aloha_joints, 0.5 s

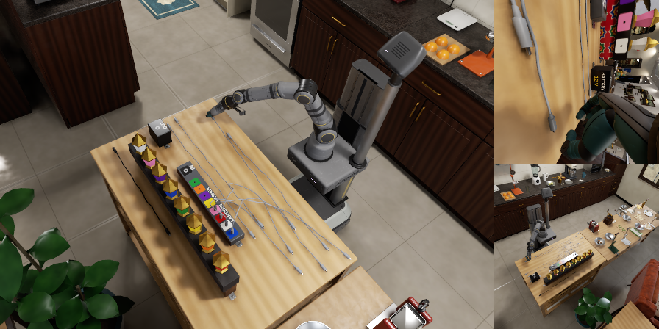R joints 30 23 -22 100 40 13 -98, 414 -427 52, -11 -66 -74, 99 -3 -12, 13, tips 14 21 90, 14 58 92, 5 37 62. Torso joints 416. Base. Camera 1118 746 1444, -38 -47 -80, -82 57 5
[0.525, 0.406, -0.388, 1.742, 0.706, 0.223, -1.702, 0.16, 0.014, 0.021, 0.090, 0.014, 0.058, 0.092, 0.005, 0.037, 0.062, 0.416, 0.000, 0.000, 0.000]

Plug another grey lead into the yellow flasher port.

[0.576, 0.435, -0.320, 1.762, 0.751, 0.138, -1.735, 0.17, 0.014, 0.021, 0.090, 0.014, 0.057, 0.092, 0.005, 0.037, 0.062, 0.416, 0.000, 0.000, 0.000]
